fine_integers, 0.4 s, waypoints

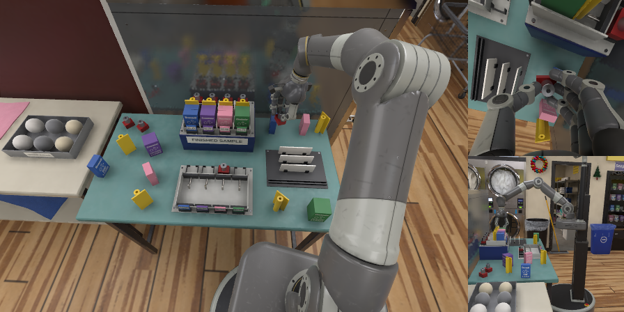R 701 161 1031, -2 14 -99, 88 48 6, 21, tips 0 -20 175, 30 14 176, 0 24 179, -30 13 176. Base. Head 15 56. Camera 9 176 1704, 54 15 -83, 27 -96 0
70080,16129,103132,-15490,-26273,-1765,2097,0,-2038,17496,3034,1413,17628,0,2389,17919,-3034,1302,17623,0,0,0,2697,9779

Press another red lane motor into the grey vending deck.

61287,20816,105937,-8254,-29011,-1172,604,0,-1911,17440,3034,1613,17728,0,1450,17615,-3034,1609,17685,1,2,-2,2690,9774
